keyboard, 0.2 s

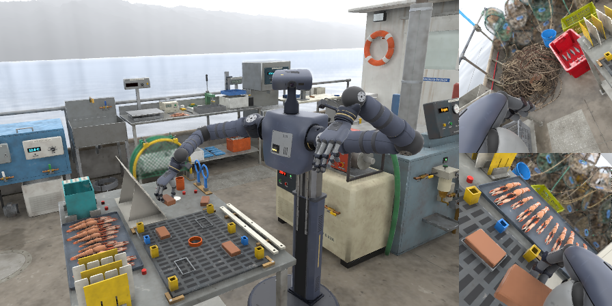R -329 685 1517, 0 100 0, -78 0 -62, 39, tips 15 20 124, 23 75 125, 6 75 125, -10 42 56, -22 42 51. L 297 351 1006, 0 100 0, 76 0 65, 96, tips 15 12 123, 21 -106 124, 4 -106 125, -13 -107 122, -28 -104 102. Base. Camera 829, -1 29 96, 100 3 0

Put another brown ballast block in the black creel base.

R> x15 B 0 0 6.3
